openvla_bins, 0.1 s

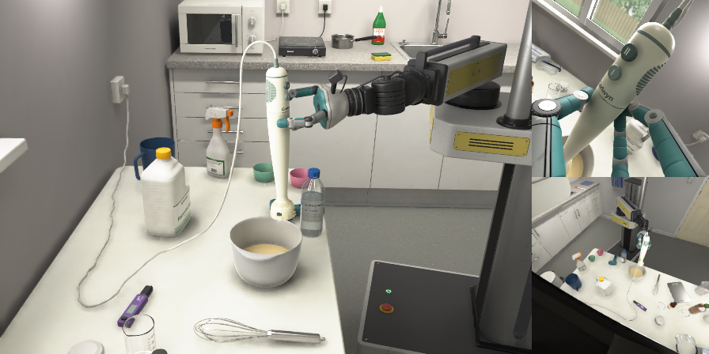R 24 -132 1117, -97 17 -14, -21 -45 87, 29, tips 0 -49 146, 2 6 146, -11 5 141. Camera 746, 1 -91 -42

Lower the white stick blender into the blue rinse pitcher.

128 128 128 128 128 128 26 128 128 128 129 128 129 128 128 128
